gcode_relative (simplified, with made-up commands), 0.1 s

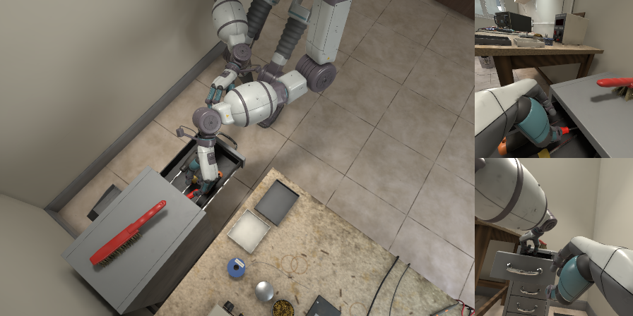R 431 69 56, 68 36 -64, 72 -19 67, 31, tips 21 32 153, 30 84 155, 6 84 155. L 746 206 82, 59 -16 -79, -26 -97 1, 14, tips 21 -34 153, 23 -82 155, 9 -54 92. Camera 903 507 1146, -30 -21 -93, -62 78 2

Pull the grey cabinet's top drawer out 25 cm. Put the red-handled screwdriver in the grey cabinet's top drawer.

T1 G91 G1 X0.0 Y0.0 Z0.0 A0.0 B0.0 C0.0 S31.1
T2 G91 G1 X-6.1 Y0.9 Z18.5 A0.0 B0.0 C0.0 S18.0
T2 M100 (thumb) -0.1 3.3 0.0
T2 M100 (index) -1.1 -3.2 0.0
